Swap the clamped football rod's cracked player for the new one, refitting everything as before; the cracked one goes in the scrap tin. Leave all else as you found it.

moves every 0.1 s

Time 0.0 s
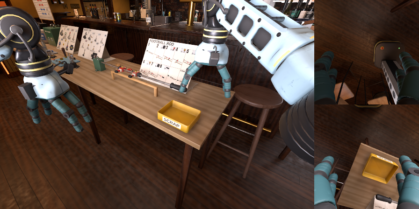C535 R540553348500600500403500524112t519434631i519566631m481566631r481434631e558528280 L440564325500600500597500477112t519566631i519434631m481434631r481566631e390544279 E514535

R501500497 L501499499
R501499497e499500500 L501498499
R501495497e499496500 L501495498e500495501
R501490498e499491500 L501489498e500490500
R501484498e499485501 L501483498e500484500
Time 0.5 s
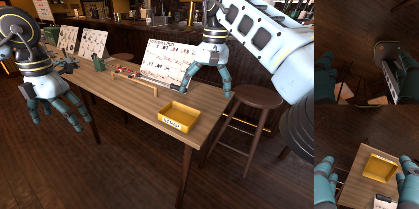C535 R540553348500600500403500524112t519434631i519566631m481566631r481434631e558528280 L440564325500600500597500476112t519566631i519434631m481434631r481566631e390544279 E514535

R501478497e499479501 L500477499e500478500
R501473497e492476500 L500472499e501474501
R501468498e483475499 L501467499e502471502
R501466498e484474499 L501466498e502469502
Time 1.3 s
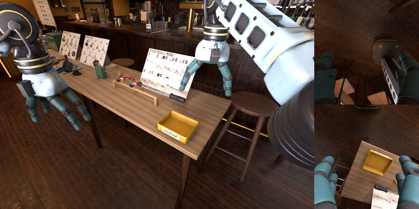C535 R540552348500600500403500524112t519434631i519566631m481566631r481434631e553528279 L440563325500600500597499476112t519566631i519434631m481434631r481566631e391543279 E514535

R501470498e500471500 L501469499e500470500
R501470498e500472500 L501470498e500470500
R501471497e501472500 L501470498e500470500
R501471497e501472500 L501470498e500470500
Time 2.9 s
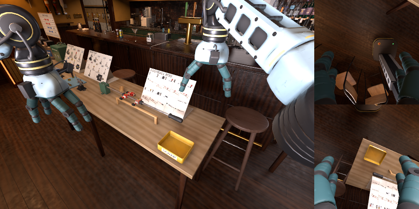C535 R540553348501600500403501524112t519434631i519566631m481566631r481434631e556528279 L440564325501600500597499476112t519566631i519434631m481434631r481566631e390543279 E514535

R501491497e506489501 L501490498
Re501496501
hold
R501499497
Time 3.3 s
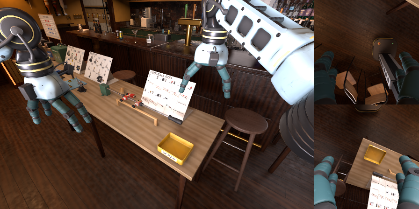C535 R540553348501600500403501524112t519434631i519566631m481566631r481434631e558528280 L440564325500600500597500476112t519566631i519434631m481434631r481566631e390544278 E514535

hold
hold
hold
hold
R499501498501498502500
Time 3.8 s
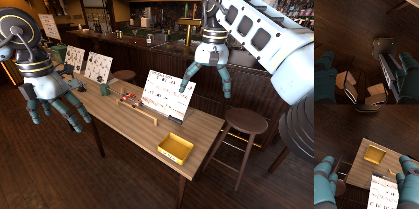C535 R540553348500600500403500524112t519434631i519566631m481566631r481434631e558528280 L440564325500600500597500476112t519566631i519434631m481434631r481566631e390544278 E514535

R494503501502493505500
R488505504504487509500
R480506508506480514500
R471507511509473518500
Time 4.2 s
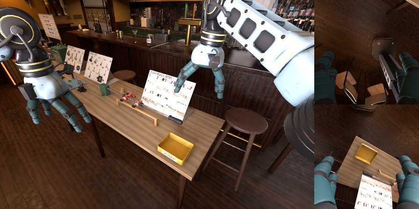C535 R535555351489599503401489507112t519434631i519566631m481566631r481434631e560529280 L440564325500600500597499476112t519566631i519434631m481434631r481566631e390544278 E514535

R462506512513467524500e514506504
R454505512517463528500e520507503
R448501511521461533500e524509503
R444498508525460536500e526514504
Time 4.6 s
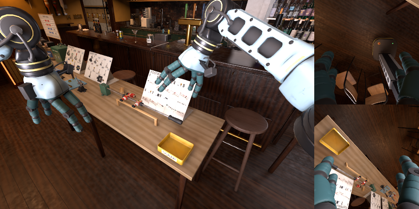C535 R519557356456589509415462462112t519434631i519566631m481566631r481434631e566531281 L440564325501600500597499476112t519566631i519434631m481434631r481566631e390544278 E514535

R444494506530461539500e529519505
R446491503535465540500e532523505
R451486502539471542500e533529504
R459482501542478542500e533534502
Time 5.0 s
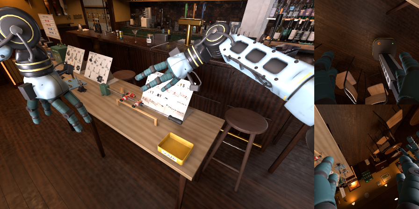C535 R499553358418556512459458419112t519434631i519566631m481566631r481434631e575537282 L440564325501600500597499476112t519566631i519434631m481434631r481566631e390544278 E514535

R470478502545488541500e535537500
R484476504545499539500e535540499
R498477507544510534500e537542493
R513484510540520528500e536543490
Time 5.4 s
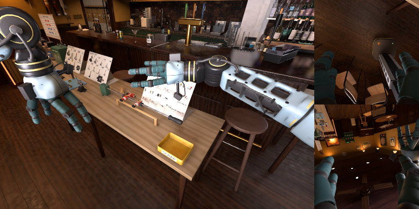C535 R493545360404507527473490404112t519434631i519566631m481566631r481434631e587549282 L440564325501600500597499476112t519566631i519434631m481434631r481566631e390544278 E514535

R526494512534529520500e535543487
R535508509520536511500e537536482
R535522500500535504500
R535539491480530498500e534507478
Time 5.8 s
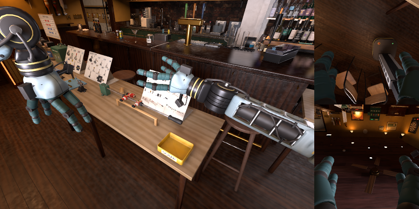C535 R503546363421488560440502420112t519434631i519566631m481566631r481434631e599560276 L440564325501600500597499476112t519566631i519434631m481434631r481566631e390544278 E514535

R550556490470528489500e536499474
R581575496468530475500e538496469
R611589497470528461500e540497463
R627592488471521452500e538498460
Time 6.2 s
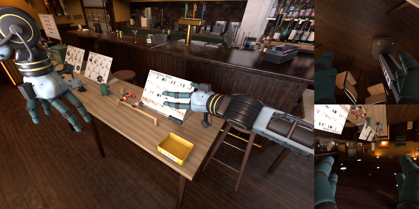C535 R531571364449530580416501446112t519434631i519566631m481566631r481434631e612560267 L440564325501600500597499476112t519566631i519434631m481434631r481566631e390544279 E514535

R628591473471510449500e534504458
R620587456470500451500e529509458
R609583442469491455500e525510458
R598579433469485460500e521513458
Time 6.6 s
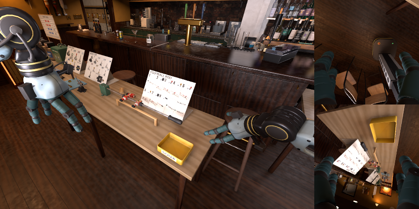C535 R571601350478574564424528441112t519434631i519566631m481566631r481434631e623563251 L440564325500600500597499476112t519566631i519434631m481434631r481566631e390544279 E514535

R587571427469481466500e517512460
R577562425469478472500e513509464
R567551425470478477500e510506468
R556541428472478483500e508504470
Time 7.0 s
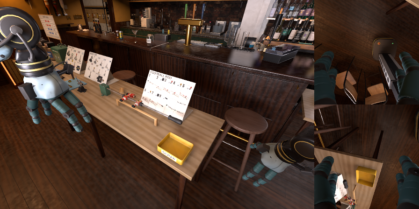C535 R596622325493594532450525417112t519434631i519566631m481566631r481434631e628566238 L440564325500600500597499476112t519566631i519434631m481434631r481566631e390544279 E514535

R546532433474480487500e506503474
R537523441478482491500e504502479
R529517450481485494500
R522511461485488497500
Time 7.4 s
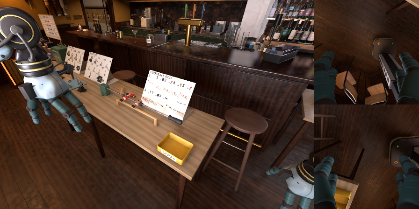C535 R608630306499600508470507405112t519434631i519566631m481566631r481434631e630567229 L440564325500600500597500476112t519566631i519434631m481434631r481566631e390544279 E514535

R515507472489491498500
R509504483
hold
hold
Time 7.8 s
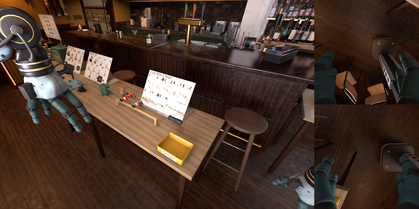C535 R611631300500600500476500403112t519434631i519566631m481566631r481434631e631566226 L440564325500600500597500476112t519566631i519434631m481434631r481566631e390544279 E514535

hold
hold
hold
hold
R500499499
hold
R500499498
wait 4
L501501498499499500500
L503505496498496499500
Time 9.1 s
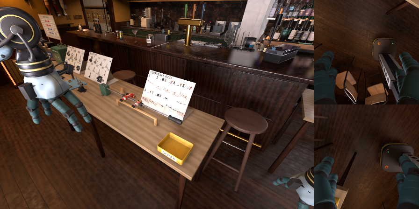C535 R611631300500600500476500403112t519434631i519566631m481566631r481434631e631566226 L440564325500600500597500477112t519566631i519434631m481434631r481566631e390544279 E514535

L506509493495493499500
L509514490492490498500
L512519487489486498500
L515524483486482497500
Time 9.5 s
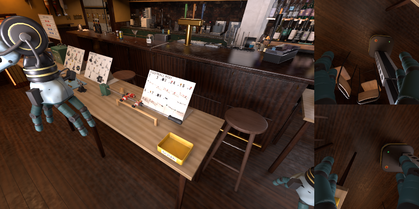C535 R611631300500600500476500403112t519434631i519566631m481566631r481434631e631566226 L442567323502600493599497485112t519566631i519434631m481434631r481566631e390544280 E514535

L519528478482479497500
L525531473477475496500
R499499499 L532534469472472495500
L537533468468471493500e503516509
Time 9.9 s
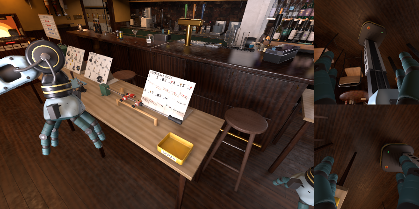C535 R611631300500600500476500403112t519434631i519566631m481566631r481434631e631566226 L451578314511595470599493515112t519566631i519434631m481434631r481566631e390547281 E514535

L541528472467473490500e503518509
L543522478468475487500e503520509
L545517485469476483500e503521508
Re500500500 L545513492470476481500e502524506
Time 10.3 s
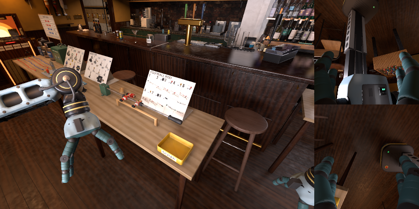C535 R611631300500600500476500403112t519434631i519566631m481566631r481434631e631566226 L466587306535576445589493546112t519566631i519434631m481434631r481566631e391553284 E514535

Re500501500 L545511497469474481500e502526504
L543509504467471482500e502528501
L540509511465467484500e500528498
L535512518462465486500e499528495
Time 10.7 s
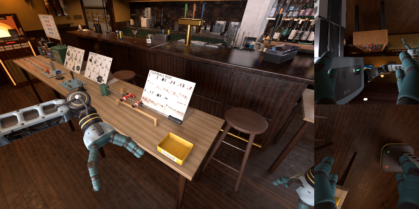C535 R611631300500600500476500403112t519434631i519566631m481566631r481434631e631566226 L481589306566543438569499573112t519566631i519434631m481434631r481566631e392562285 E514535

L529516526460462488500e498531491
L522522533457460490500e498530489
L513531539455458493500e497530485
L503542544453457496500e496527482
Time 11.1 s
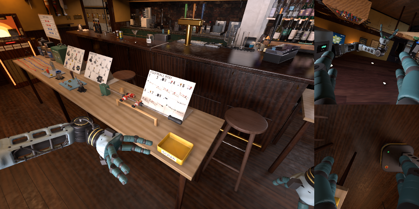C535 R611631300500600500476500403112t519434631i519566631m481566631r481434631e631566226 L490595317592508461535533588112t519566631i519434631m481434631r481566631e391571282 E514535

L493554545452457499500e496526480
L482566544451456501500e495524477
L476573542451455501500e496525475
L476572545450451499500e499529473
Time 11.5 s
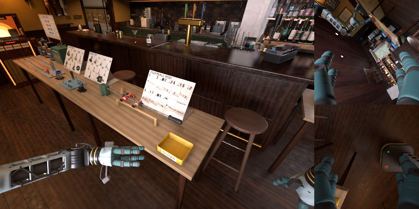C535 R611631300500600500476500403112t519434631i519566631m481566631r481434631e631566226 L487614333600498508497577563112t519566631i519434631m481434631r481566631e390580275 E514535

L484562550450447495500e505537472
L493549549450447493500e512545471
L500536538449453491500e517549469
L505527520448463490500e522549465
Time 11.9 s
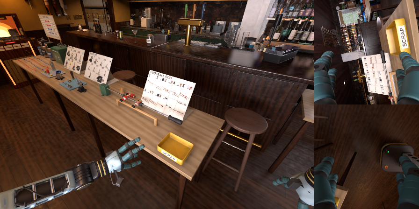C535 R611631300500600500476500403112t519434631i519566631m481566631r481434631e631566226 L484631351580510559484599504112t519566631i519434631m481434631r481566631e393593267 E514535

L506521500447475488500e525547461
L503517483447485485500e527543457
L498512470449492481500e527538454
L491507461451496477500e526531452
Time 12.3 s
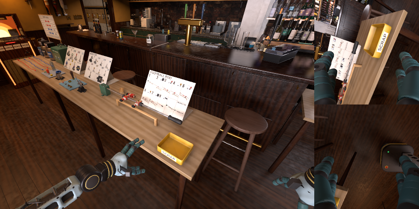C535 R611631300500600500476500403112t519434631i519566631m481566631r481434631e631566226 L485639349570537562505583445112t519566631i519434631m481434631r481566631e400607254 E514535

L483503457454498475500e524523452
L476499455458499475500e522516453
L471495454464500476500e520511455
L469491455469500477500e518506458
